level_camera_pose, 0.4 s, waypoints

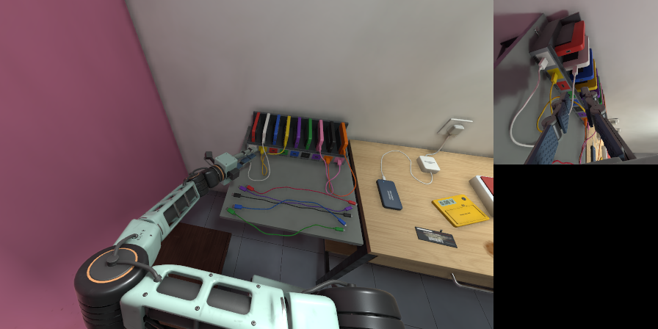R 21 588 564, 65 23 72, 15 -97 18, 23. Base. Camera 697, 0 76 65, 100 0 0
R505647391565523572515403518023 B500500500

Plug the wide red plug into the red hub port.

R504643380536552577544417535023
